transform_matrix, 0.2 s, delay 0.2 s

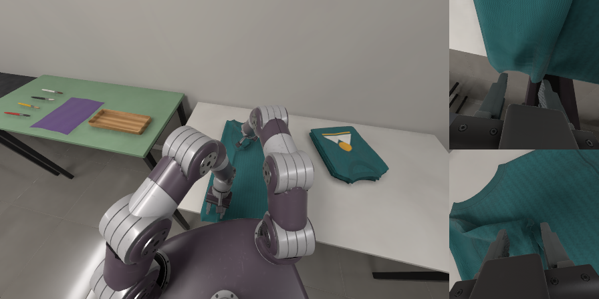R 616 -323 855, 51 -32 -80, -72 -67 -19, 50. L 230 -28 849, -30 27 -92, -48 -87 -10, 50. Base. Camera 16 -19 1561, 60 -14 -79, -23 -97 0
right matrix: 0.474 -0.718 0.510 0.616 -0.667 -0.670 -0.325 -0.323 0.575 -0.186 -0.797 0.855; gripper: 0.050
left matrix: 0.826 -0.480 -0.295 0.230 -0.411 -0.871 0.269 -0.028 -0.386 -0.101 -0.917 0.849; gripper: 0.050
base: 0.000 0.000 0.000

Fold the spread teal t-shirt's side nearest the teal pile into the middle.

right matrix: 0.482 -0.662 0.575 0.626 -0.649 -0.710 -0.273 -0.306 0.589 -0.241 -0.772 0.881
left matrix: 0.845 -0.464 -0.265 0.240 -0.419 -0.884 0.208 -0.026 -0.331 -0.065 -0.941 0.875
